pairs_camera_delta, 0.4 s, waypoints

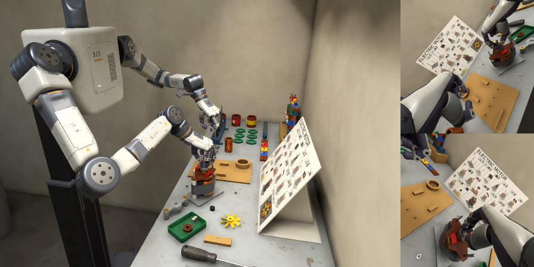R 14 110 1025, 7 91 40, 100 -7 0, 3, tips 17 40 122, 23 58 125, 6 58 123, -10 43 57, -21 42 52. L 38 -12 1213, 2 92 39, -73 -26 64, 10, tips 17 -29 106, 17 -65 108, 6 -44 74, -10 -40 66, -22 -39 60. Base. Camera 644, -1 -92 -39

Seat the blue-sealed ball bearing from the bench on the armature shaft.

R: position x=+0 y=+21 z=+3 rotation rx=+1.1 ry=-0.5 rz=+1.3 grip=-3 thumb thumb_x=+0 thumb_y=+15 thumb_z=-5 index index_x=-1 index_y=-6 index_z=-2 middle middle_x=+0 middle_y=-7 middle_z=-2 ring ring_x=+0 ring_y=+0 ring_z=+0 little little_x=+0 little_y=+0 little_z=-1 | L: position x=+3 y=+1 z=+0 rotation rx=+0.2 ry=+0.0 rz=+0.4 grip=+1 thumb thumb_x=+0 thumb_y=-1 thumb_z=+0 index index_x=+0 index_y=+0 index_z=+0 middle middle_x=+0 middle_y=+0 middle_z=+0 little little_x=+0 little_y=+0 little_z=+0 | base forward=+0 left=+0 turn_left=+0.0
